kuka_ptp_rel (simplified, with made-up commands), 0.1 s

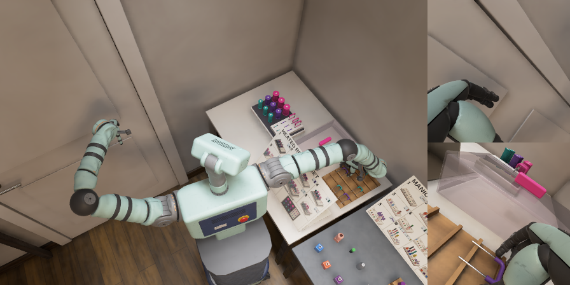R joints -4 96 -94 60 27 84 24, 65 -668 20, -1 23 -97, 99 14 2, 29, tips 12 10 105, 12 67 105, 5 37 62. L joints 5 135 12 112 131 -58 50, 440 330 414, 0 0 -100, -100 0 0, 81, tips 13 10 103, 18 -89 104, 3 -90 105. Torso joints 274. Base. Camera -431 72 1617, 49 -9 -87, -32 -95 -8

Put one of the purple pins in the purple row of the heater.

R: GRIP(21.8)
R: SET_thumb({thumb_x 0.0, thumb_y 1.0, thumb_z 0.0})
R: SET_index({index_x 0.0, index_y -1.0, index_z 0.0})
